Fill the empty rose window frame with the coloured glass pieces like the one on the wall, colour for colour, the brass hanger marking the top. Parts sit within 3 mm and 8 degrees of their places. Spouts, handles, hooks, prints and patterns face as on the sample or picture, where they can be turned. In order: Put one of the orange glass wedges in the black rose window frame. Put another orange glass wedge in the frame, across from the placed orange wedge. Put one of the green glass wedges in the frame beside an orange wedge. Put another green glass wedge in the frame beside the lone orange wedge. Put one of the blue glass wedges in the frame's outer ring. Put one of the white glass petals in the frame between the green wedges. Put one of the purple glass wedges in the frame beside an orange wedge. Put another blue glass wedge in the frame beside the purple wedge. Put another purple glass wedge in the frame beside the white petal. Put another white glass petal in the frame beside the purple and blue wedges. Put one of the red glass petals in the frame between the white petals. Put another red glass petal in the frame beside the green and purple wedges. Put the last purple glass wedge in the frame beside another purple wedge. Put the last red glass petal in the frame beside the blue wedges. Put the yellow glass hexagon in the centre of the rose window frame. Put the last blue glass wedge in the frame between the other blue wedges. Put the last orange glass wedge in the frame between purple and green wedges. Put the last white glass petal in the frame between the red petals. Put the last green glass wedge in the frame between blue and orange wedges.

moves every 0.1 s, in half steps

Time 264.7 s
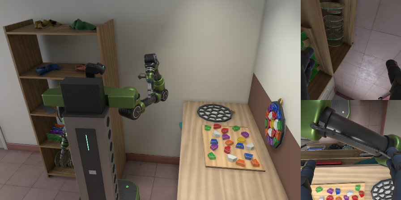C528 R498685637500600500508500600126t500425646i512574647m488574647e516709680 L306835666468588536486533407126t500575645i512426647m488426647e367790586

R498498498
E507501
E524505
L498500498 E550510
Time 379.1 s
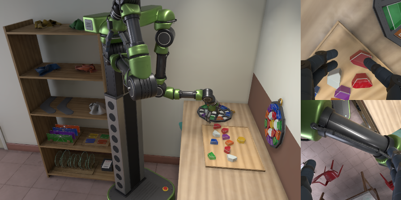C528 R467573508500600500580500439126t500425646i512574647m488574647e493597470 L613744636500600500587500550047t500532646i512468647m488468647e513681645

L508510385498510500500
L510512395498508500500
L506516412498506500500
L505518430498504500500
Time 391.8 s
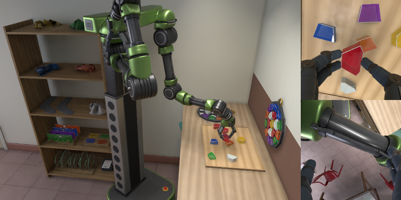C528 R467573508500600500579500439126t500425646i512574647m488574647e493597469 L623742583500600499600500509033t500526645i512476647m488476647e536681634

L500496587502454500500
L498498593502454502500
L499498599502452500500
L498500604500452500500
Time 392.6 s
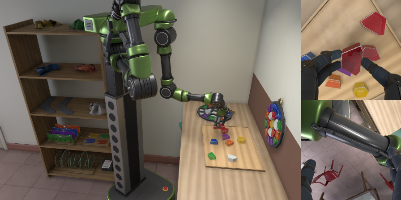C528 R467573508500600500579500439126t500425646i512574647m488574647e493597469 L623742620500600499578500562033t500526645i512476647m488476647e529682641

L498500618502454500500
L498500618500454500500
L498500618500452502500
L498498618500452502500
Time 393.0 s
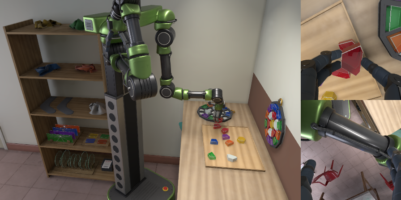C528 R467573508500600500579500439126t500425646i512574647m488574647e493597469 L623742641500600499557501582033t500526645i512476647m488476647e528682642

L498498618502454500500
L498500618502454500500
L498500616502454500500
L498500614502454500500
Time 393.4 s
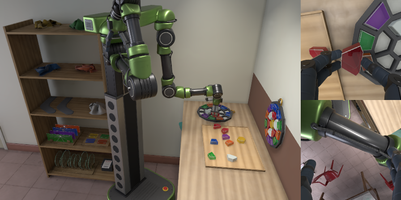C528 R468573508500600500579500439126t500425646i512574647m488574647e493597469 L623742661500600499531501595033t500526645i512476647m488476647e530682643

L497500610502454500500
L498500606502452500500
L500500601502452500500
L497502598500454502500
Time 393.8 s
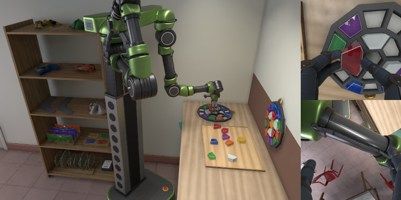C528 R468573508500600500579500439126t500425646i512574647m488574647e493597469 L623743680501600500502500600033t500526645i512476647m488476647e537681646

L496504592500454502500
L497504585500454500500
L498504579502454500500
L499506571502454500500
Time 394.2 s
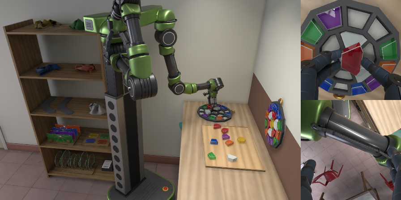C528 R468573508500600500579500439126t500425646i512574647m488574647e493597469 L622744695500600499473501596033t500526645i512476647m488476647e545679650

L497510561502454502500
L498512553500454500500
L499514543500456500500
L499516533500462500500
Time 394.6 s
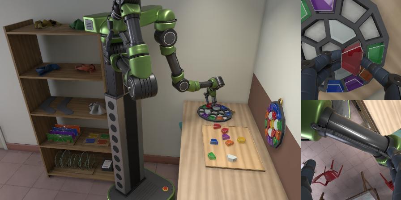C528 R468573508500600500579500439126t500425646i512574647m488574647e493597469 L622746704500600500448501585033t500526645i512476647m488476647e552677656

L497512519500476500500
hold
L498498502
hold
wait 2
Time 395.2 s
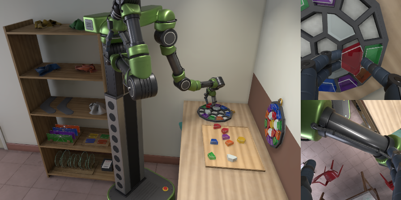C528 R468573508500600500579500439126t500425646i512574647m488574647e493597470 L622748706500600500441500581033t500526645i512476647m488476647e555676658

hold
L498512500
L500526500
L500534500
L500532500t500493498i500506498m500506498
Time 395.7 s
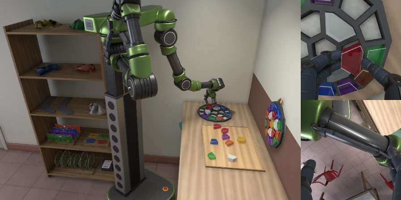C528 R468573508500600500579500439126t500425646i512574647m488574647e493597470 L623751706500600500441500581033t500526645i512476647m488476647e556675658

L498524500t500497499i500502499m500502499
L498514500t500501500i500499500m500499500
L500506498t500502500i500498500m500498500
Lt500504500i500497500m500497500
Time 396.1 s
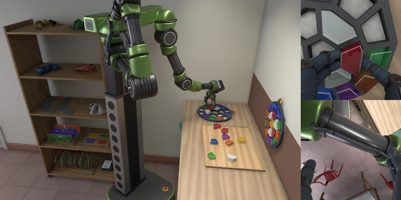C528 R468573508500600500579500439126t500425646i512574647m488574647e493597469 L623755706500600500442500581035t500527645i512474647m488474647e557675658

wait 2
Lt500503500i500499500
Lt500504501
hold
L498496500t500505501
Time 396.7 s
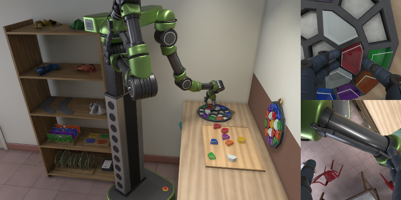C528 R468573508500600500579500439126t500425646i512574647m488574647e493597469 L623755705500600500442500581039t500529645i512472647m488472647e557675658

L496478503
L496460499t500508500i500496500m500495500
L497452478500504500500t500508500
L496458448500508500500t500502500m500497500
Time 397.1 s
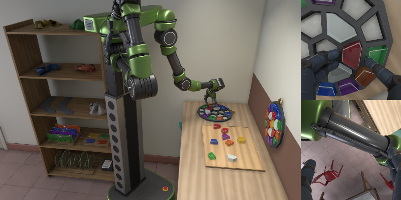C528 R468573508500600500580500439126t500425646i512574647m488574647e493597469 L623750705500600500442500581049t500536645i512470647m488469647e555676657

L495468420500512500500t500498500
L496476399500516500500t500496500
L498484385500520500500
L497490375498522500500
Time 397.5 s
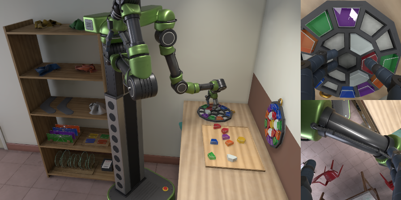C528 R468573508500600500579500439126t500425646i512574647m488574647e493597470 L623745688500600500450500587048t500533645i512468647m488468647e549678650

L496494371498522500500
L496498369498522500500
L496502369498522500500
L496506373498522500500
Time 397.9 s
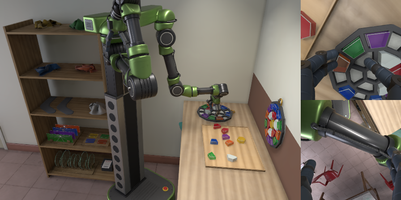C528 R468573508500600500580500439126t500425646i512574647m488574647e493597470 L622744664500600500462500593047t500533645i512468647m488468647e543680644

L497510381498522500500
L497514391500520500500
L496516410498516500500
L497516430498512500500
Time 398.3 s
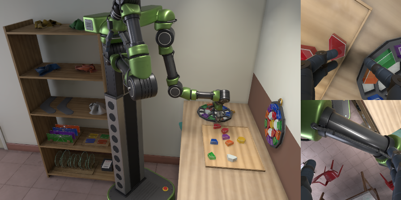C528 R468573508500600500580500439126t500425646i512574647m488574647e493597470 L622747644500600501474499597047t500533645i512468647m488468647e542680640

L497512458
L499506480
hold
hold
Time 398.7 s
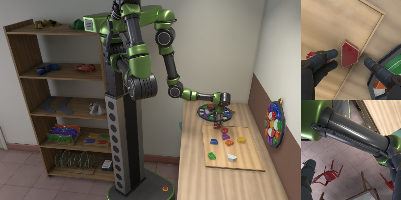C528 R468573508500600500580500439126t500425646i512574647m488574647e493597469 L622748638500600500477500597047t500533645i512468647m488468647e542680639

hold
L500514500
L500528500
L500534498
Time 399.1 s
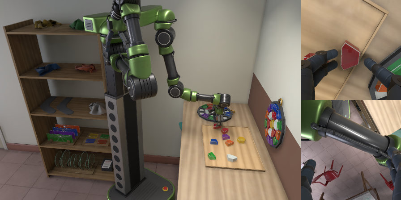C528 R467573508500600500579500439126t500425646i512574647m488574647e493597469 L622752638500600500477500597047t500533645i512468647m488468647e543680639

L500528500t500496500i500505500m500505500
L500518500t500495500
L500510502t500495500i500505500m500506500
Lt500495500i500506500m500506500
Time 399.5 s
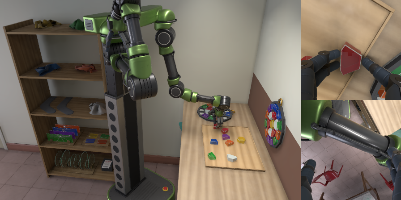C528 R468573508500600500580500439126t500425646i512574647m488574647e493597469 L622755638500600500477500597037t500528645i512473647m488474647e544680639

Lt500495500i500506500m500506500
Lt500498500i500502500m500501500
Lt500497499i500503499m500503499
Lt500493498i500506498m500506498
Lt500490497i500508497m500509497
L498490502
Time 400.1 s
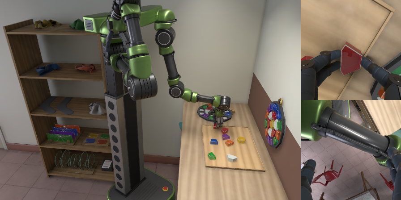C528 R468573508500600500579500439126t500425646i512574647m488574647e493597469 L622755638500600500477500597033t500526645i512476646m488476647e544680639

L498476502t500490497i500508498
L498458502
L499448504
L499452520500512500500
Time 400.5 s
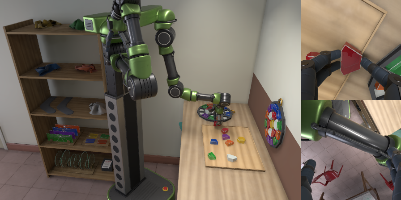C528 R468573508500600500580500439126t500425646i512574647m488574647e493597469 L622748638500600500477500597033t500525645i512476646m488476647e542680639

L501464542500524500500
L503476572500536500500
L507484594500542500500
L508492614500546498500
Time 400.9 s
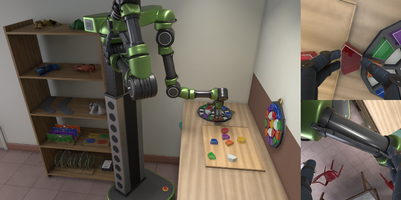C528 R468573508500600500580500439126t500425646i512574647m488574647e493597469 L623744651499600499499501600033t500525645i512476647m488476647e538681642

L507500624502548498500
L508506626502548498500
L506512618502546500500
L506516600502542498500
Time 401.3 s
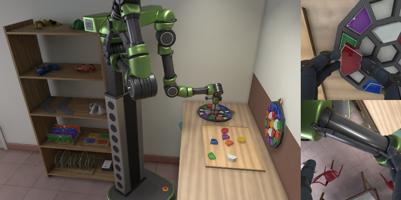C528 R468573508500600500579500439126t500425646i512574647m488574647e493597469 L624745673499600499528501596033t500525645i512476647m488476647e535681645

L504518578502536498500
L502512548502524498500
hold
hold
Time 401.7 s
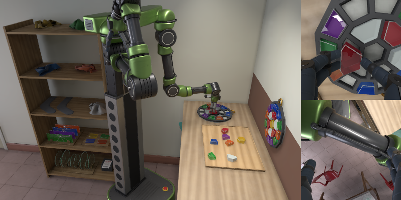C528 R468573508500600500579500439126t500425646i512574647m488574647e493597470 L625748681500600500541500591033t500525645i512476647m488476647e534681646

hold
hold
hold
L500500500
L500500498
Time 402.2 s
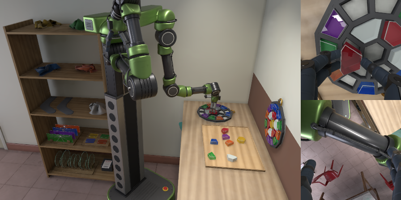C528 R468573508500600500580500439126t500425646i512574647m488574647e493597470 L625748681500600500541500591033t500525645i512476647m488476647e534681646

hold
hold
hold
L496512501500502500500
L496524503
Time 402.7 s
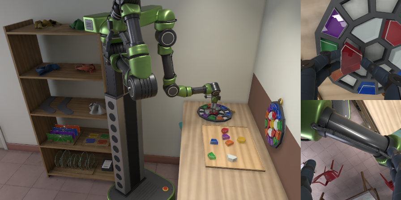C528 R468573508500600500579500439126t500425646i512574647m488574647e493597470 L625748680500600500541500591033t500525645i512476647m488476647e534681646

L496534503
L498532502t500493498i500506498m500506498
L500526500t500498500i500502500m500502500
L500516500t500501500i500499500m500499500
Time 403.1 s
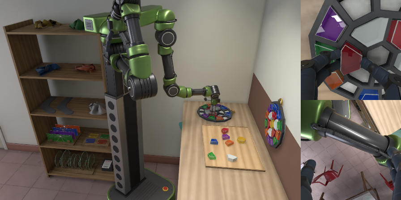C528 R468573508500600500579500439126t500425646i512574647m488574647e493597470 L625754680500600500541500591033t500526645i512475647m488476647e535681646

L498506502t500502500i500498500m500498500
L499500504t500503500i500497500m500497500
Li500497500
L498500502t500501500
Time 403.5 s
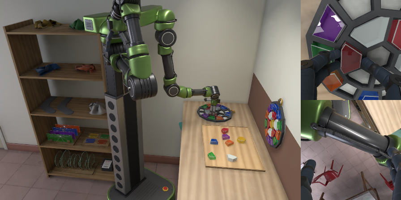C528 R468573508500600500579500439126t500425646i512574647m488574647e493597470 L625755681500600500542500591039t500529645i512473647m488474647e535681646

Li500498500m500498500
Li500497500m500498500
Lm500497500
L498496500
L498478498
L497460494t500501499i500496500m500496500
L501454478500496500500t500501500
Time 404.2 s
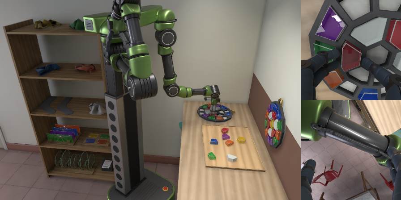C528 R468573508500600500579500439126t500425646i512574647m488574647e493597470 L625752681500600500541500591042t500529645i512470646m488471646e535681646

L501462457500490500500t500502500i500499500m500499500
L503472431500484500500
L504478410500480500500
L505484392498476500500
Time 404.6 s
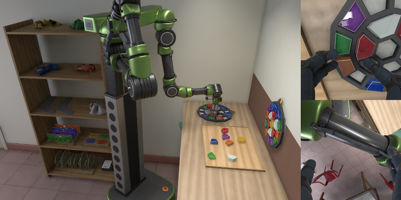C528 R468573508500600500579500439126t500425646i512574647m488574647e493597470 L626746670500600501534499594045t500531645i512469646m488469646e534682644

L506488382498474500500
L504492374498470500500
L506494370498468500500
L505498366498468500500
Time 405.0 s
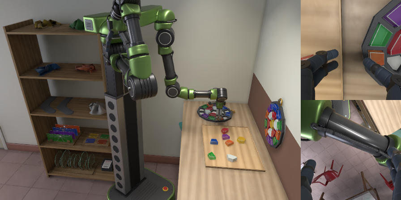C528 R468573508500600500580500439126t500425646i512574647m488574647e493597469 L627745647501600500517500599045t500531645i512469646m488469646e538681641

L507500365498468500500
L505504368498468502500
L506506373498470502500
L506510382498472502500
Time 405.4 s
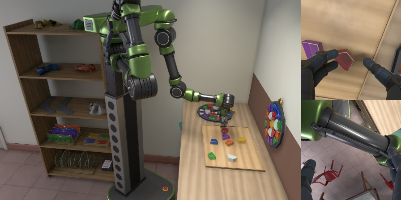C528 R468573508500600500580500439126t500425646i512574647m488574647e493597469 L628745623500600500497500600045t500531645i512469646m488469646e548679635

L504512394498476500500
L502514411498480500500
L501514431498484500500
L500508460
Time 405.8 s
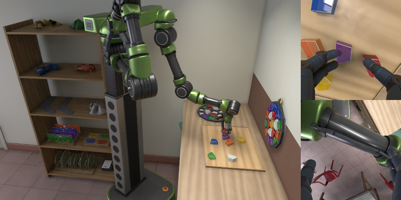C528 R468573508500600500580500439126t500425646i512574647m488574647e493597469 L629748606500600500483500599045t500531645i512469646m488469646e556675627

L499504482
hold
hold
hold
hold
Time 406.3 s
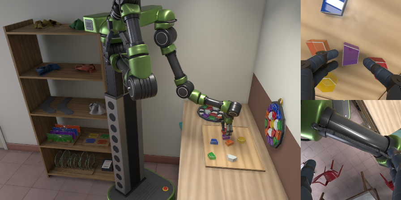C528 R467573508500600500579500439126t500425646i512574647m488574647e493597469 L629748604500600500482500598045t500531645i512469646m488469646e557674626

hold
L501498504
hold
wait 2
L500514502
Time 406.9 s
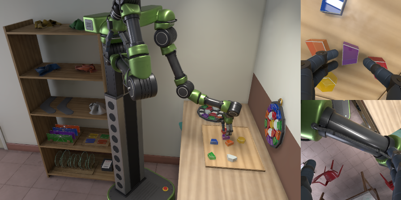C528 R467573508500600500579500439126t500425646i512574647m488574647e493597469 L629748604500600500482500598045t500531645i512469646m488469646e557674626

L502528500
L500534500
L500528500t500496500i500504500m500504500
L500518502m500505500
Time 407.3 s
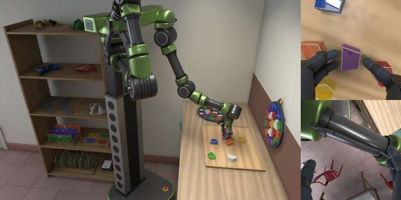C528 R468573508500600500579500439126t500425646i512574647m488574647e493597469 L629754604500600500482500598041t500529645i512471646m488471646e559673625

L500510502t500496500i500504500m500505500
L498504502t500496500i500504500m500505500
Lt500496500i500504500m500505500
Lt500496500i500504500m500505500
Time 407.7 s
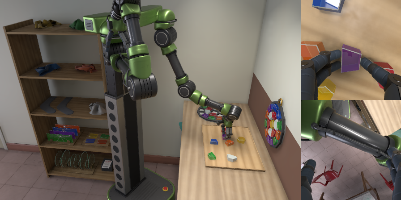C528 R467573508500600500580500439126t500425646i512574647m488574647e493597469 L629755604500600500482500598032t500525645i512475646m488476647e559673625

Lt500501500i500504500m500499500
Lt500499500i500501500m500501500
L498498502t500494498i500503499m500504498
L498488502t500490497i500505498m500508498
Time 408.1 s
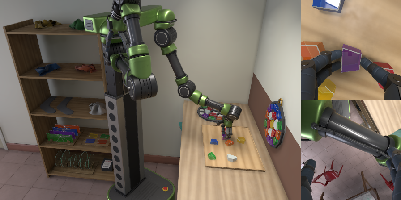C528 R468573508500600500579500439126t500425646i512574647m488574647e493597469 L629755604500600500482500598031t500525645i512476646m488477646e559673625

L498476502t500490497i500506498
L500460502
L500450502500498500500
L508452497498484498500i500507498m500508498
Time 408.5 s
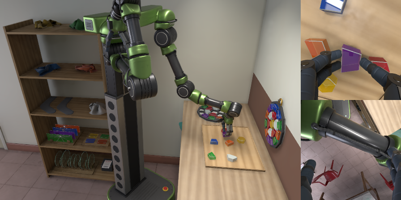C528 R467573508500600500579500439126t500425646i512574647m488574647e493597469 L630748604500600500481500598030t500524645i512476646m488477646e558674626

L515464490495468495500
L524480482493458493500
L531490477493456493500
L532496473493454493500
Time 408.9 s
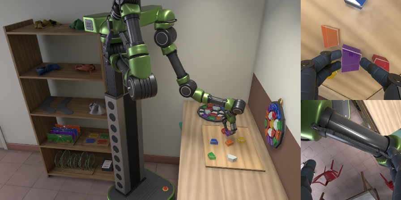C528 R468573508500600500579500439126t500425646i512574647m488574647e493597469 L634745600505600496458505590030t500524645i512477646m488477646e562672624

L532498469493454495500
L526498470493454495500
L521496468491454493500
L515496469491454493500
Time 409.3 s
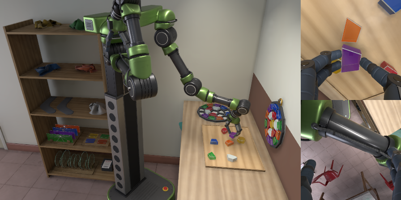C528 R468573508500600500580500439126t500425646i512574647m488574647e493597469 L639745594510599494434511574030t500524645i512477646m488477646e569668622

L512494472493454493500
L504496475493454495500
L499496478493454497500
L495496481493454497500
